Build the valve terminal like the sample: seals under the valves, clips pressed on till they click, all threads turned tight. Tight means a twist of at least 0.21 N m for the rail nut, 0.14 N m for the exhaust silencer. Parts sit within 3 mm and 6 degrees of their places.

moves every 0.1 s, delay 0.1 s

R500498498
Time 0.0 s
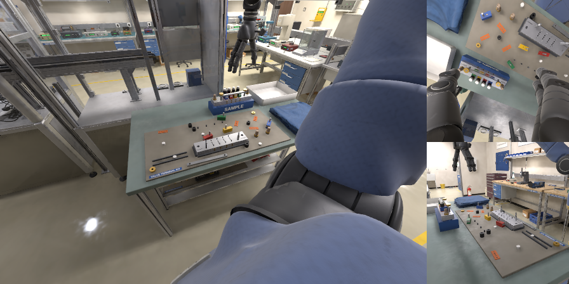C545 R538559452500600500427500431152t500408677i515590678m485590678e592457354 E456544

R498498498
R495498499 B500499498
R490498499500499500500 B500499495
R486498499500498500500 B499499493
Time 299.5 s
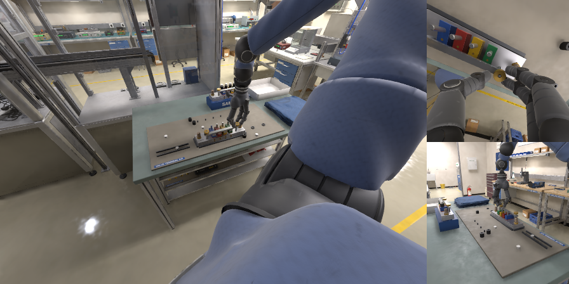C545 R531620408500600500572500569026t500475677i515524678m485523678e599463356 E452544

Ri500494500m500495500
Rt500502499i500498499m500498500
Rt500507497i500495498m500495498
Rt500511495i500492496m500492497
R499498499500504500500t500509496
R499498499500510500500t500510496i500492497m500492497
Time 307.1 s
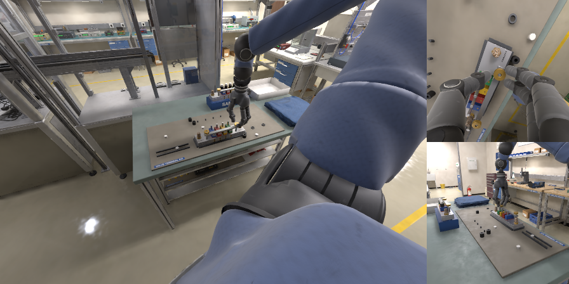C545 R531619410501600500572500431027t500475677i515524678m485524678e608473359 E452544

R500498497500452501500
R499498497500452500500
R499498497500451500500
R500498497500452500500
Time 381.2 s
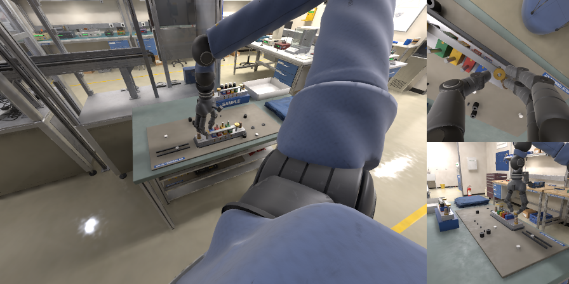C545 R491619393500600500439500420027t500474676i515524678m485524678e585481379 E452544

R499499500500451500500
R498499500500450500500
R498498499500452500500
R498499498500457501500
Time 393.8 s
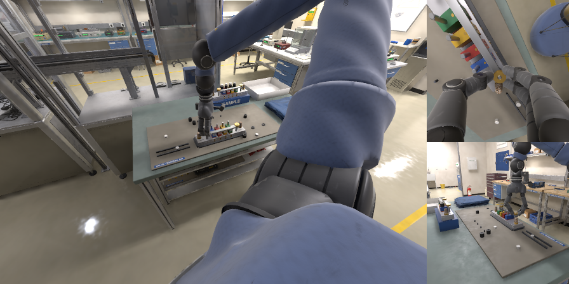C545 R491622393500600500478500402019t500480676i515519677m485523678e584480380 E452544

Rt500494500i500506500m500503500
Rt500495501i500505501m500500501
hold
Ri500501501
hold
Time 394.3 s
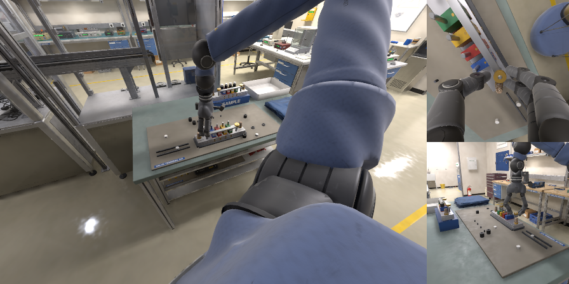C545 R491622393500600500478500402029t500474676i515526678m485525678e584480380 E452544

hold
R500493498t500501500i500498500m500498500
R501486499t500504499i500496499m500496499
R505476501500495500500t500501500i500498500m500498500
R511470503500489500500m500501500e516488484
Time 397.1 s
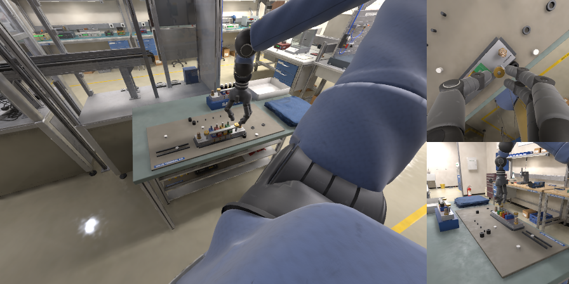C545 R531616410500600500589500455027t500475676i515524678m485524678e611475358 E452544

R500510499
R499511499
R499509499
R500506499
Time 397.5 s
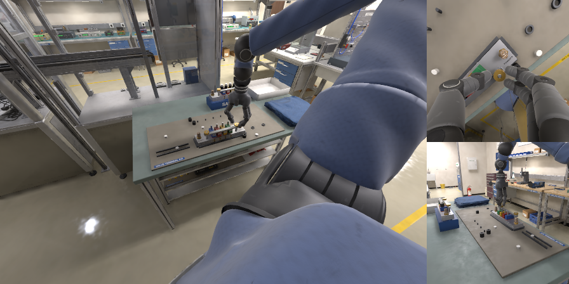C545 R530621410500600500590500456027t500475676i515524678m485524678e610477360 E452544

R500503498
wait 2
R500498499
Rt500503500i500496500m500496500
Rt500504500i500495500m500495500
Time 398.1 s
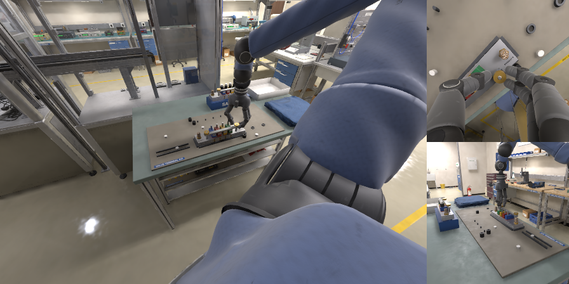C545 R530622410500600500590500456027t500475676i515524678m485524678e610479361 E452544

Rt500504500m500495500
Rt500504500i500495500m500501500
Rt500504500i500495500
Rt500499500i500499500m500498499
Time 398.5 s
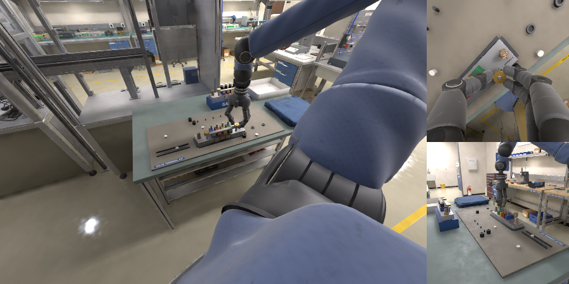C545 R531622410500600500590500456019t500479677i515519678m485523679e610479361 E452544

Rt500510496i500493497m500488496
Rt500518492i500486494m500481494
Rt500520491i500485494m500481494
R500498499500503500500t500520491m500481493
R500498499500507500500t500521490i500487494m500480492
R500498499500513500500t500522490i500487495m500479492e501503501
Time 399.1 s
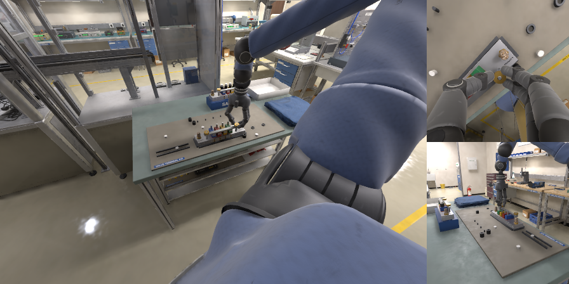C545 R531622410500600500589500455014t500481676i515515677m485521678e610479361 E452544

R500498499500518500500t500524489i500485494m500477491
R500498499500523500500t500527487i500483493m500474489
R500498498501526500500t500526487i500485494m500473489
R500498498501527500500i500487495m500472489
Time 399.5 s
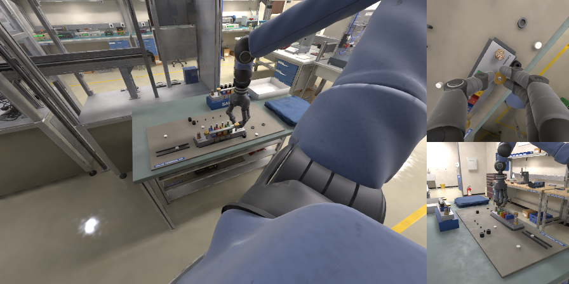C545 R531622410500600499576499435012t500483675i515512676m485522678e611480361 E452544

R499498498500526500500t500524488i500492496
R499498498500525500500t500523489i500494497
R499498498501522500500t500522490i500495498m500472489
R498498498501516500500t500521490m500473489
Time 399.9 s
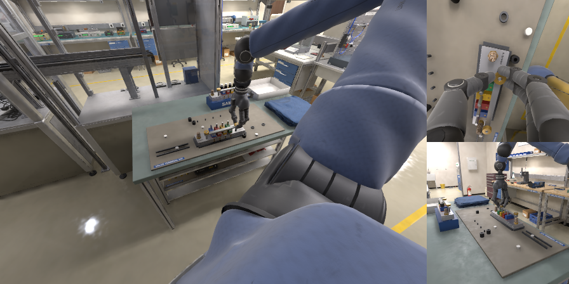C545 R531622411500600499547499412010t500484675i515509675m485523679e613482362 E452544

R498498498500511501500i500496498
R498498498500506501500t500520490
Rt500520491m500473490
hold
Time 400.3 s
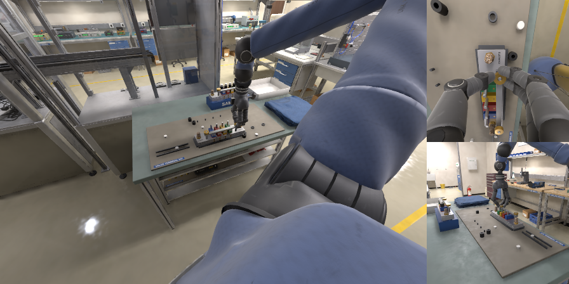C545 R532622410500600499531499405010t500483675i515509675m485523679e614484362 E452544

Ri500496499
hold
hold
hold
Rt500519491i500497498m500474489
hold
Ri500498499m500474490
hold
Rt500520491i500497499m500473489
hold
hold
hold
hold
hold
Rt500519491i500498500
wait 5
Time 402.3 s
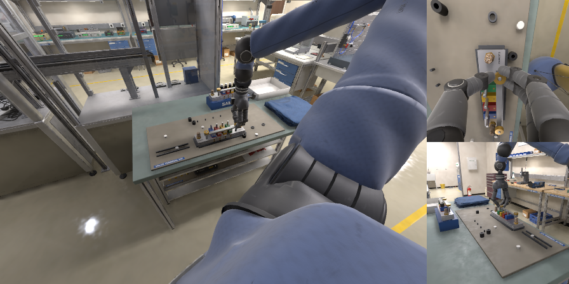C545 R532622410500600499531499405011t500483675i515510676m485523679e614484362 E452544

hold
Rt500518491i500499499
Rt500518492
hold
Ri500499500
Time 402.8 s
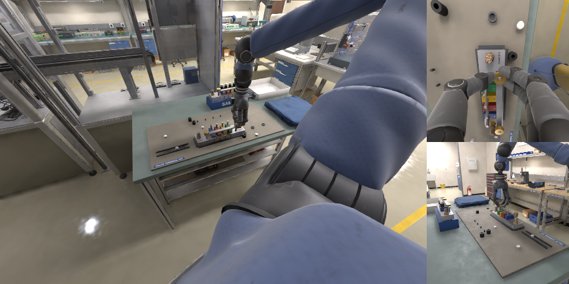C545 R532622410500600499531499405011t500483675i515510676m485523679e614484362 E452544

Rt500519491i500498500
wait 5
Ri500499500
hold
hold
Rt500509496i500499500m500486495
Rt500499500i500499500m500499500
Rt500498500i500502500m500501500
Rt500498500i500503500m500502500
Rt500497500i500505500m500503500
Rt500497500i500505501m500503500
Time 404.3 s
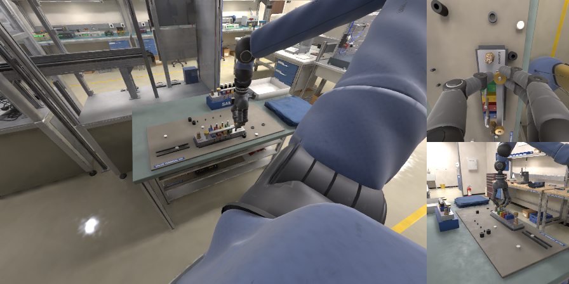C545 R532622411500600499531500405015t500481676i515511676m485526679e614484362 E452544

Ri500506501m500503500
hold
Ri500506501m500498500
Ri500506501
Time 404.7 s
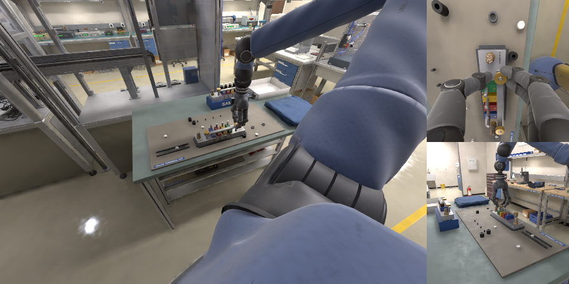C545 R532622411500600500531500405021t500478676i515514676m485529679e614484361 E452544

Rm500497500
Ri500505501
hold
hold
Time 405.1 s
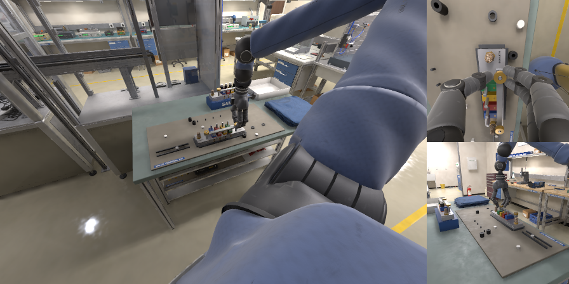C545 R531622410500600500531500405022t500478676i515520677m485526679e615484362 E452544

R500496499i500499500
R500492499i500498500
R500490499500497500500i500496500
R500492499500492500500
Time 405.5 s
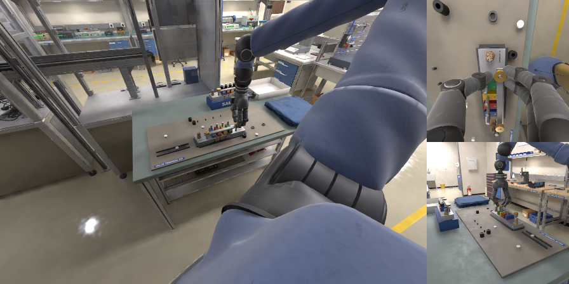C545 R531620410500600500531500405022t500478676i515520677m485526679e615483361 E452544

R499494498500482500500t500499500i500501500
R499497498500470500500t500498500i500505500m500499499e493491500
R498498498500462500500t500497501i500506501
R498498498501460500500m500499499
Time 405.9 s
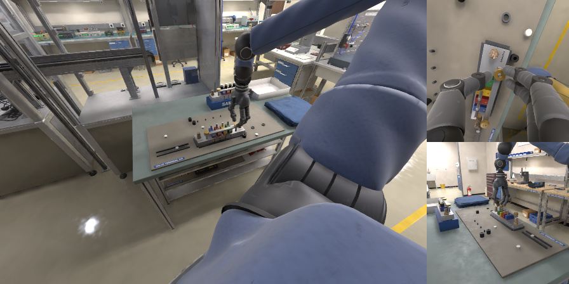C545 R531619410500600499560500420024t500477676i515520677m485525679e613480360 E452544

R499500498501465500500
R500503498500476500500
R500506498500487500500i500501500
R500506499
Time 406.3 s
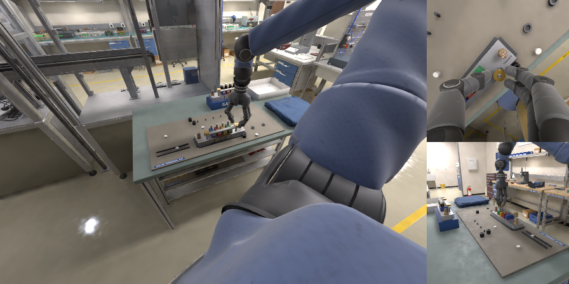C545 R531620410500600500589500454026t500475677i515523678m485524678e610477360 E452544

R500504499500499500500
hold
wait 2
Rt500505500i500495500m500492500
Rm500490500
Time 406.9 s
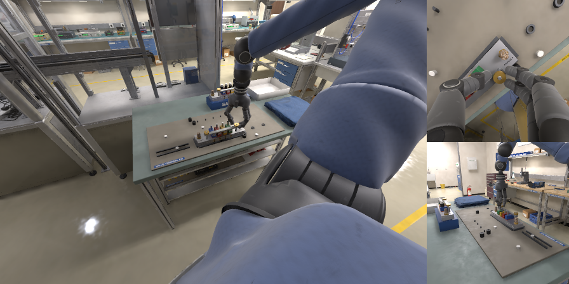C545 R531622410500600500590500456027t500475677i515524678m485525678e610478361 E452544

Rt500505500m500501500
Rt500505500i500495500m500502499
Rt500500499i500495500
Rt500505498i500497499m500492498
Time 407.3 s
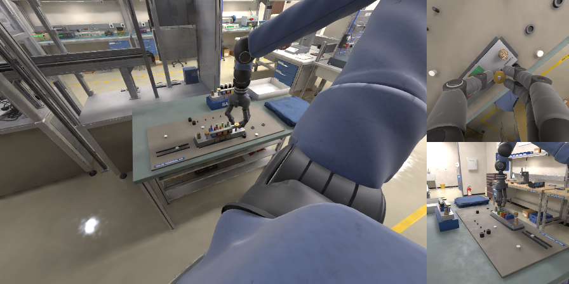C545 R531622410500600500590500456019t500480677i515519678m485524679e610478361 E452544

R500499498t500515493i500489495m500483495
Rt500521491i500485493m500479493
R500498499500501500500m500481494
R499498498500504500500t500522490i500485494m500479493
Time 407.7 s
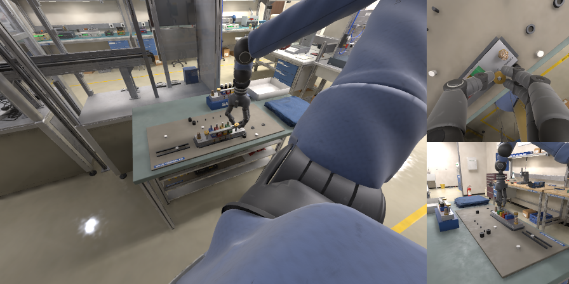C545 R531622410500600500590500456014t500482676i515515677m485522678e610478361 E452544

R500498498500510500500t500521490i500488495
R500498498500516501500t500521490i500488495m500478492
R500498498501521501500t500523489i500487495m500476491
R500498498501525500500t500525487i500485493m500474489
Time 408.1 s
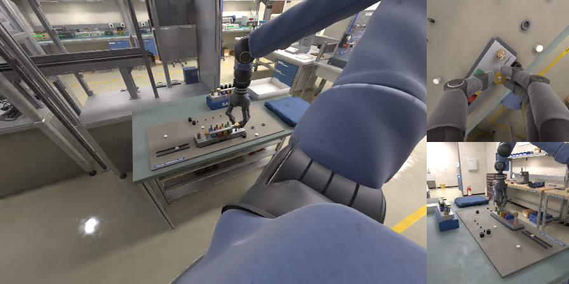C545 R531622410500600500581500441013t500483675i515513676m485523678e611479361 E452544

R500498498500526500500i500486494m500474490
R500498498500527500500t500525488e503507502
R500498497500526500500t500524488i500489495
R499498497500524500500
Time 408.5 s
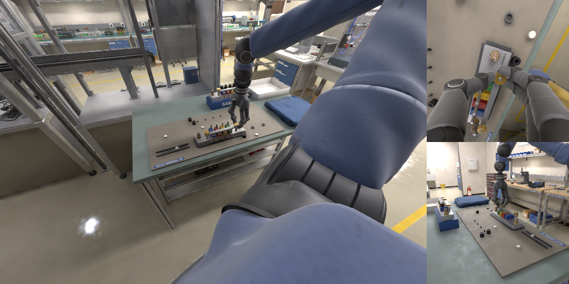C545 R531622411500600500554500416010t500484675i515510675m485523678e613482361 E452544

R498498497500519500500t500522489i500494497
R498497497500514500500t500521490i500496498
R498497497501508500500
Rt500520490i500498499m500474489
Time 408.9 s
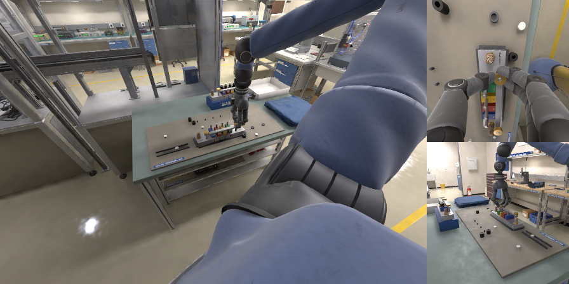C545 R532622410500600499532499405009t500484675i515507674m485524679e614483362 E452544

hold
Rt500519491i500500499
hold
hold
Rt500520491i500499500m500473489
hold
Rt500521490m500472488
hold
Rt500520491m500473489
hold
Rt500519491i500501500
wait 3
Rt500509496m500486495
Rt500499500m500499500
Rt500498500i500502500m500501500
Rt500498500i500503500m500502500
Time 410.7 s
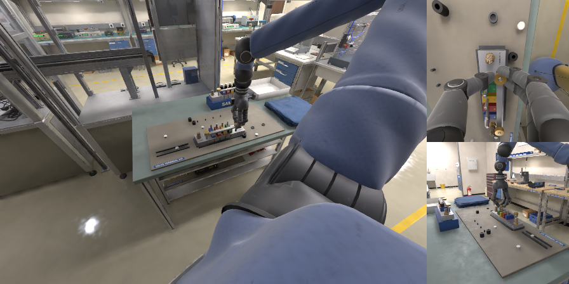C545 R532622410500600500532500405011t500483675i515508675m485525679e614484361 E452544

Rt500497500i500505501m500503500
Rt500494500i500513501m500505499
Rt500493501i500517503m500504499
Rt500494501i500519503m500500499
Ri500516503m500496500
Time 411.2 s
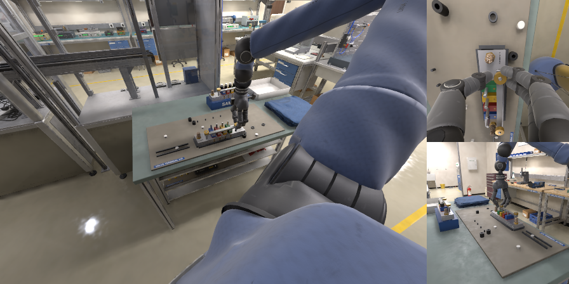C545 R531622410500600500531500405024t500477676i515518676m485530678e614484362 E452544

Ri500505501
Ri500498500
Ri500495500
hold
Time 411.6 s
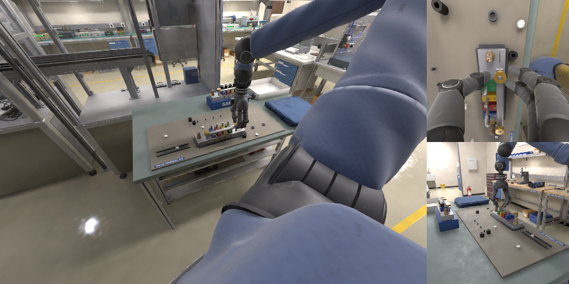C545 R531622410500600500531500405032t500474676i515530678m485526678e614484362 E452544

hold
hold
R500492499t500498500i500501500m500501500
R500485500
